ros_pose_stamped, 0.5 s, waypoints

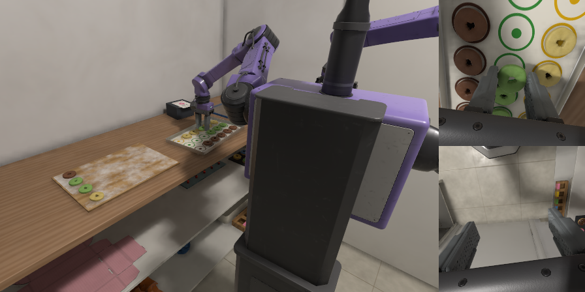R 355 56 267, 0 0 -100, 0 100 0, 94. L 334 592 57, 0 0 -100, -1 100 0, 38. Base. Camera -547 -98 534, 74 50 -46, 57 -82 2
right_pose: {position: {x: 0.3550, y: 0.0555, z: 0.2668}, orientation: {x: 0.000, y: 1.000, z: 0.000, w: 0.000}}
right_gripper: {position: 0.0940}
left_pose: {position: {x: 0.3336, y: 0.5923, z: 0.0566}, orientation: {x: 0.005, y: -1.000, z: -0.001, w: 0.002}}
left_gripper: {position: 0.0378}
base: {forward: 0.0000, left: 0.0000, turn_left: 0.000}

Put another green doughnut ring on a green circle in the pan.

right_pose: {position: {x: 0.3547, y: 0.0557, z: 0.2669}, orientation: {x: 0.000, y: 1.000, z: 0.000, w: 0.000}}
left_pose: {position: {x: 0.3387, y: 0.5897, z: 0.0396}, orientation: {x: 0.004, y: -1.000, z: 0.000, w: 0.000}}
left_gripper: {position: 0.0366}
